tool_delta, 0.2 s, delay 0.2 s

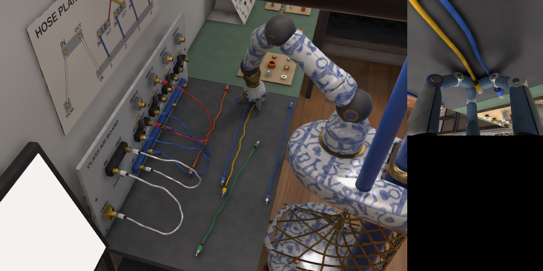R 218 1228 1352, 21 96 20, -17 -17 97, 7, tips 0 -10 129, 10 11 130, -9 -3 128. Base. Camera 2029, -1 72 69, 100 1 0

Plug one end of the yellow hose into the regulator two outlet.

R494505477500500500493t500509495i486487490m514500492 B500500500
